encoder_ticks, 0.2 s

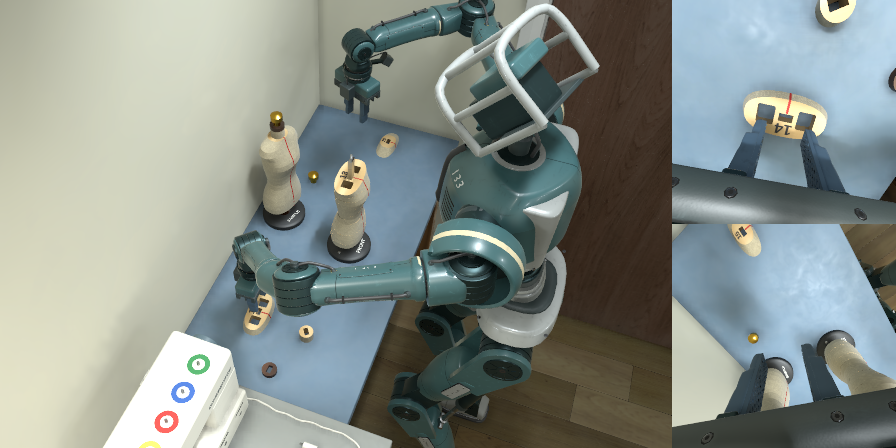R joints 98 61 -97 107 94 -90 -19, 440 -290 292, 0 -1 -100, -91 42 0, 38. L joints 84 25 -122 72 -83 56 -133, 523 176 68, 0 -1 -100, -2 100 -1, 38. Torso joints 426. Base. Camera 14 1032 1567, 21 -59 -78, -94 -34 0
3164,2738,948,3263,3114,1027,1827,38,3008,2332,663,2864,1100,2682,539,38,426,0,0,2048

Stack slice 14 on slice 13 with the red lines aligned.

3164,2738,948,3263,3114,1027,1827,38,2970,2312,660,2819,1093,2665,532,38,426,0,0,2048
